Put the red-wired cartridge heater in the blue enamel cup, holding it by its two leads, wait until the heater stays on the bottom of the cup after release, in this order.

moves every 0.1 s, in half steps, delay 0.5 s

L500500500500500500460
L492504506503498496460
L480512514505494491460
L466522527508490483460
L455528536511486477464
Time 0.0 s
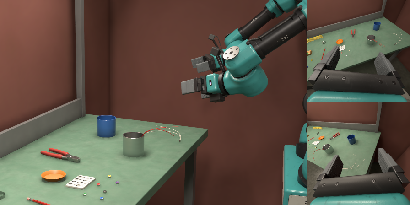C514 R551590796405528490489498599094 L536582634423532556564528572094

L451536545511484473500
L453540551511484471500
L456542558511482471500
L461542563508482470500
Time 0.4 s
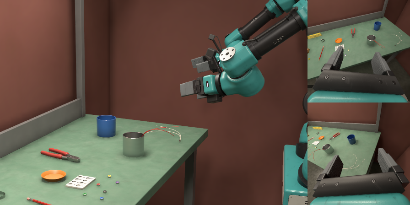C514 R551590796405528490489498599094 L533584636423534554563523575071

L469544565506482471500
L474546567506480471500
L482550570505480469500
L488550574503482470500
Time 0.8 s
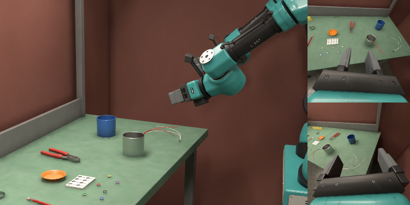C514 R551590796405528490489498599094 L522592647425545549556503583039

L495550580501480469500
L502550581499478470500
L509548575498480472500
L515544570497482475500
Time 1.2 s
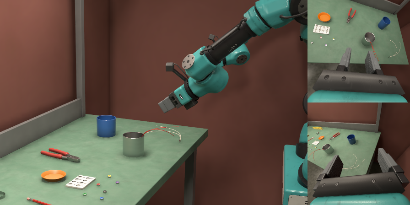C514 R551590796405528490489498599094 L515602661431559541542487590039

L516536559495486480500
L515528542496490486500
L508514523498494492500
hold
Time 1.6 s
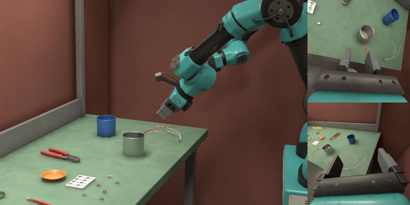C514 R551590796405528490489498599094 L515615680442576530521478595039

hold
L498504501
L490518502500502500500
L484532503498504501500
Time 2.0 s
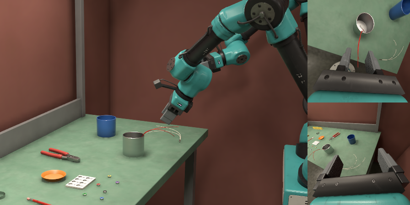C514 R551590796405528490489498599094 L517621690449583524510478597039

L481536507
L477538508498502501500
L477536508
L480534509
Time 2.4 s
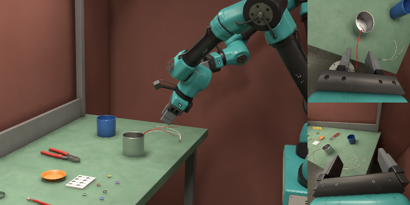C514 R551590796405528490489498599094 L516622690449583524510478597039

L484528508
L486524507
L491514504
hold
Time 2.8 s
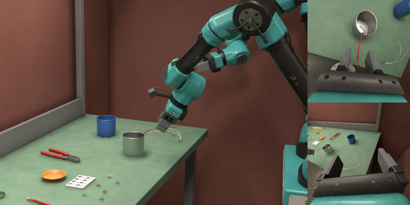C514 R551590796405528490489498599094 L512631692450583524512479597039

hold
hold
L500500500500500500460
hold
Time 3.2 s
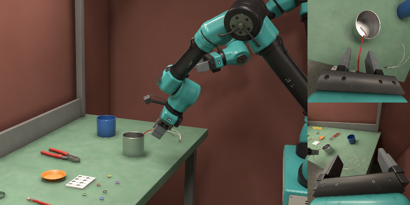C514 R551590796405528490489498599094 L509636693450583524512479597039

hold
hold
hold
hold
hold
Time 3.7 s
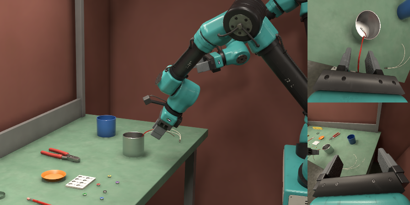C514 R551590796405528490489498599094 L509636693449583524512479597037

hold
hold
hold
L498482501
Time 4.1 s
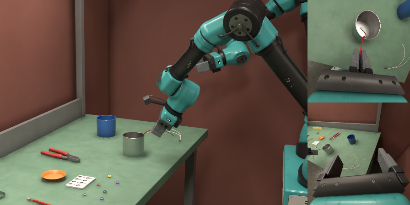C514 R551590796405528490489498599094 L509636693449583524512479597002

L498462501
L496444502
L495434503
L495426503
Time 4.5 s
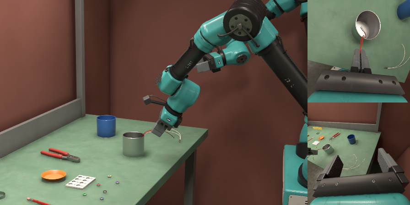C514 R551590796405528490489498599094 L509636693449583524512479597001

L497424504
L496428502
L495438503
L497454504
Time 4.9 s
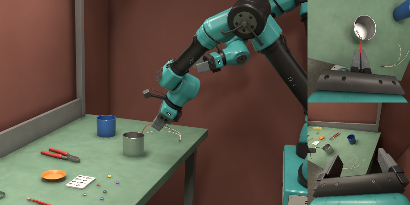C514 R551590796405528490489498599094 L508626694449583523512480597001

L496466502
L498484501
hold
L500500500
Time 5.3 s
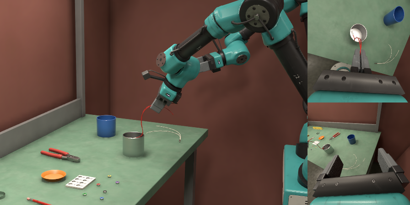C514 R551590796405528490489498599094 L507610694449583523512480597001

hold
hold
hold
hold
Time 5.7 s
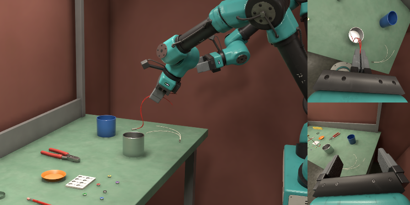C514 R551590796405528490489498599094 L507604695449583524512480597001

hold
hold
hold
hold
